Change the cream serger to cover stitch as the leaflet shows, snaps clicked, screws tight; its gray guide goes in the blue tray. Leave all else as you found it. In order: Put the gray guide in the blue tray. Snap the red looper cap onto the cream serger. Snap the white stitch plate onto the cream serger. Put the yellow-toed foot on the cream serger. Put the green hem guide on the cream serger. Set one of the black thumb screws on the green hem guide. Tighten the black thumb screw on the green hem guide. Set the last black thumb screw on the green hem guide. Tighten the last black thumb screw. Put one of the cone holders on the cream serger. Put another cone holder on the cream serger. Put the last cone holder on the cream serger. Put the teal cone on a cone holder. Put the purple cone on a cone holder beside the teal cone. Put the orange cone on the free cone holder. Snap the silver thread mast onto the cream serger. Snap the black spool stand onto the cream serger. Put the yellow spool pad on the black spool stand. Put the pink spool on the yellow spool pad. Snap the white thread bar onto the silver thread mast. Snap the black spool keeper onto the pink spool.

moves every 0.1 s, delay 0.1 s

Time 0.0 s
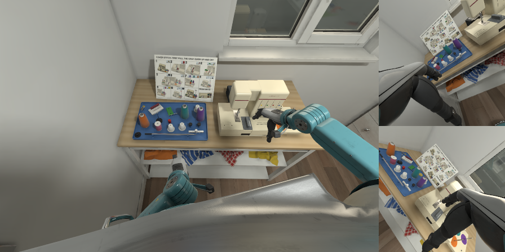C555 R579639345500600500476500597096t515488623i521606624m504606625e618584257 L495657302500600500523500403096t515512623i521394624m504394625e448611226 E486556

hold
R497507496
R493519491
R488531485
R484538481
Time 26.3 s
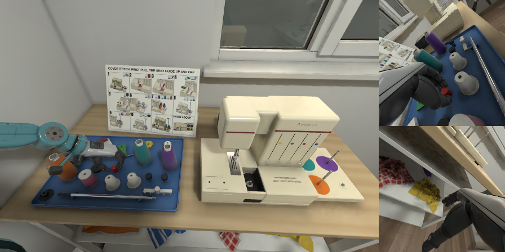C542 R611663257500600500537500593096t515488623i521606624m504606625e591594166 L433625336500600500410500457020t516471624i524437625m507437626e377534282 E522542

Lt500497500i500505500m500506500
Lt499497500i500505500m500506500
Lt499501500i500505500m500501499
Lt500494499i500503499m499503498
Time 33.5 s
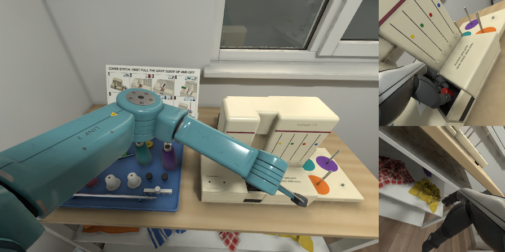C542 R611663257500600500537500593096t515488623i521606624m504606625e591594166 L553616318499600501461500408010t516468624i524443625m506443625e476552321 E522542

L499504499
L499501499t502476491i498512495m499510495
L500501500t500492498i499504499m500504499
L500501500t500501500i500499500m500500499
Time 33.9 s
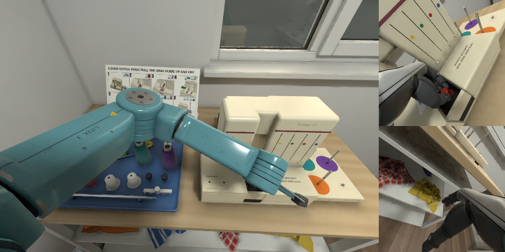C542 R611663257500600500537500593096t515488623i521606624m504606625e591594166 L552615318498600501460500408011t516468624i524442625m506443625e476552321 E522542

Lt500501500m500499500
Lt500502500i500498500m500498500
Lt500502500i500497500m500498500
Lt500505500i500493500m500493500
Lt500506500i500489500m500489500
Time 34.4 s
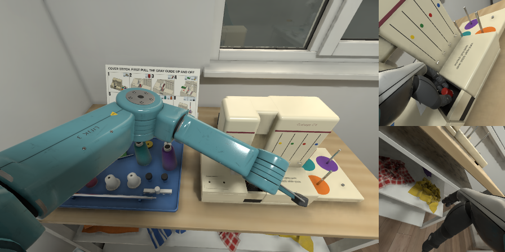C542 R611663257500600500537500593096t515488623i521606624m504606625e591594166 L552615318498600501460500408016t516471624i524440625m506440625e476552321 E522542

Lt500504500i500488500m500488500
Lt500501500i501488500m500488500
L501500503i501490501m500488501
Li502491501m500488502
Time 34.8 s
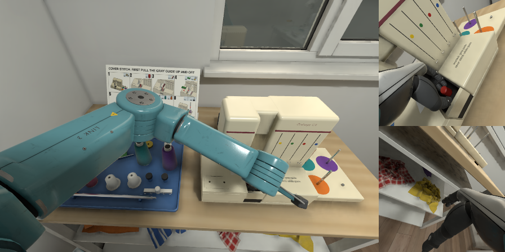C542 R611663257500600500537500593096t515488623i521606624m504606625e591594166 L552616317498600500460500408026t516475624i523433624m506435623e476552321 E522542

L502498504t499501500m500488502
L502490504i502493501m500488502
L502480501m499488502
L502475490t500498500i501498501m500497502
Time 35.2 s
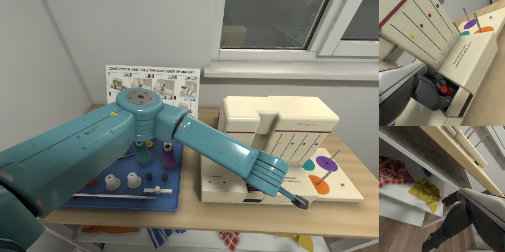C542 R611663257500600500537500593096t515488623i521606624m504606625e591594166 L552614317498600500460500408030t515475624i523428625m507431624e476552321 E522542

L500477479t501491498i499506499m500508499
L499481477t502483496i499511498m500514497
L499486483t500503501i500504500m500502500
L500493491t500503501m500499501e504493499
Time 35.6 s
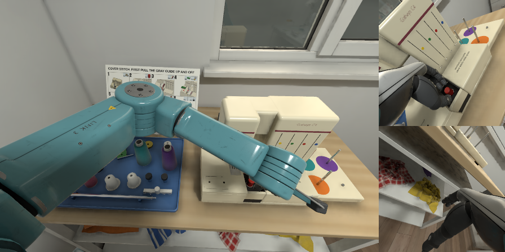C542 R611663257500600500537500593096t515488623i521606624m504606625e591594166 L552604309498600501460500408016t516464622i523432624m506434624e478547320 E522542

Lt499511502i500498501
hold
L500500500
hold
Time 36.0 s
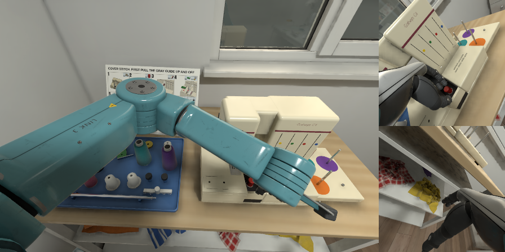C542 R611663257500600500537500593096t515488623i521606624m504606625e591594166 L552603308498600500460500408029t515475624i524431625m506431625e479546320 E522542

Lt500505501i500495501m500504498
Lt500515502i498483502m499516487
Lt500525501i495474501m499523470
Lt501529499i495473499m500520459
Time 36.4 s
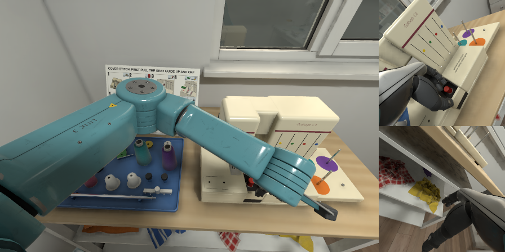C542 R611663257500600500537500593096t515488623i521606624m504606625e591594166 L552603308498600500460500408037t515483626i523420627m506441618e479546320 E522542

Lt500524497i494479496m501509467
Lt500515497i496488497m501501481
Lm500501491
Lm500501495
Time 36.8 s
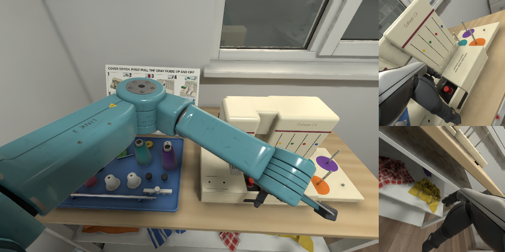C542 R611663257500600500537500593096t515488623i521606624m504606625e591594166 L552603308498600500460500408071t515510623i516395624m506455579e479546320 E522542

hold
hold
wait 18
L491493499500495500500t500489501i499506501
L482486498501490499500
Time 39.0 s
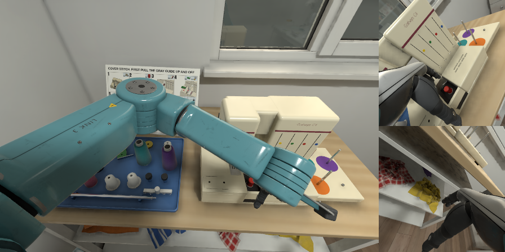C542 R611663257500600500537500593096t515488623i521606624m504606625e591594166 L551603308498600500461499408071t515512623i516396624m506456575e479546320 E522542

L473480498502486499500i500505501e491488505
L468477498502483499500t500496500i500500499e491476505
L465476499502482499500e490467504
L464477500502481500500e489464503
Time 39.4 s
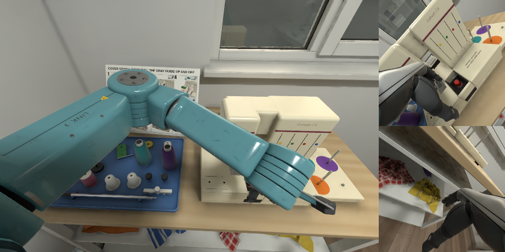C542 R611663257500600500537500593096t515488623i521606624m504606625e591594166 L542595307500600502478502402055t515501624i515406627m506457575e476540322 E522542

L464478501502481500500i500496498e490463500
L464479502502481500500i500496498e487461499
L464480504501481500500t500497501i500494499e486462496
Re500500501 L463481506501480500500t500490501i500501500m500500498e482464496
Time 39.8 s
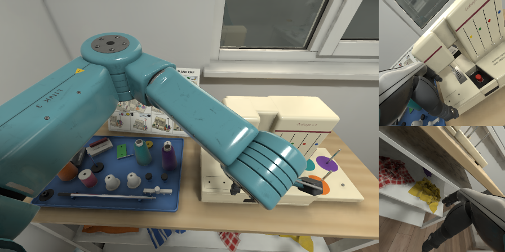C542 R611663257500600500537500593096t515488623i521606624m504606625e591594166 L524585308501600506509506401054t515500624i515407627m506457575e469521322 E522542

L463484508500480501500t500500501i500496498m500500499e479466495
L464486509500481501500t500503500e478465492
L464488512500481500500i500494498m500500501e475466490
L463490514500481500500i500495498e472470490
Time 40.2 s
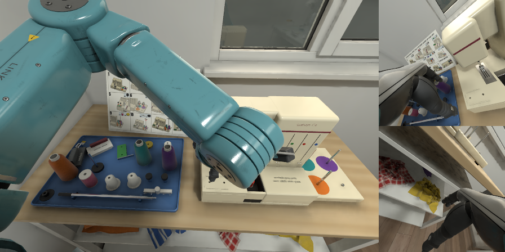C542 R611663257500600500537500593096t515488623i521606624m504606625e591594166 L511579311499600506533506406051t515498625i515408627m506457574e462510320 E522542

L463492516499481500500i500496498e471474489
L463496519499481499500i500496498e470480490
L464500523499481499500t500490500i500501500m500500499e466491496
L463503527499481499500t500478500i500514501m500500497e464503501
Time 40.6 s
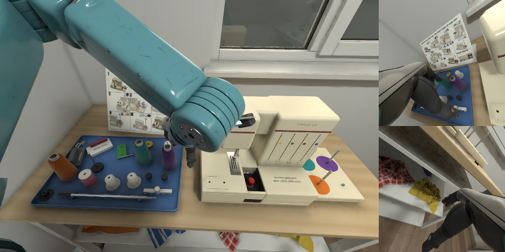C542 R611663257500600500537500593096t515488623i521606624m504606625e591594166 L493576319499600505561505421053t515500625i515407627m506457574e445499316 E522542

L463508531498481498500t501466497i501527500e462511503
L463512535498482497500t500509499i500487497m500500501
L464516536498482497500i499481497
L464518535498482497500t499503501i498495498
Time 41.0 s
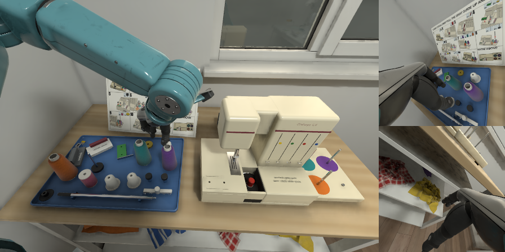C542 R611663257500600500537500593096t515488623i521606624m504606625e591594166 L477579332502600502580499440029t516483625i516421629m506457573e429505317 E522542

L463519533499482498500t499487500i499513498
L463518530500481498500t500489500i500509498
L464518527500481499500t500503499i500497497
L464518525500481499500t500513500i500488499
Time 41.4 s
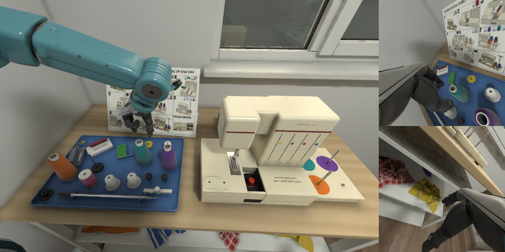C542 R611663257500600500537500593096t515488623i521606624m504606625e591594166 L462587346506600501593495465026t515481625i515424626m506456574e418513317 E522542

L464519522500482499500t500517499i500485499e482521499
L464518520500482500500t500513500i500487500e482524499
L464518518500481501500e488518499
L464518517500481501500e491514499
